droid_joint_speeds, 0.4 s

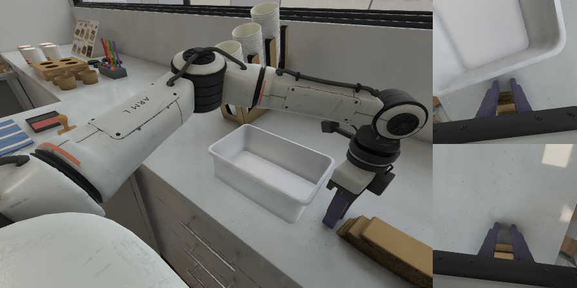R joints 117 25 -127 87 -62 69 134, 510 -154 15, 0 0 -100, -100 -9 0, 28. L joints 100 18 -102 79 101 -84 -38, 514 70 12, 0 0 -100, 99 -14 0, 29. Torso joints 337. Base. Head 45 36. Camera 132 62 412, 57 57 -58, 71 -71 0

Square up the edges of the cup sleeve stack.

[-0.03, -0.12, 0.04, -0.05, 0.02, 0.00, 0.07, 0.78, 0.01, -0.15, -0.02, -0.10, 0.03, 0.02, 0.04, 0.78, 0.002, 0.000, 0.000, 0.000, 0.00, 0.00]
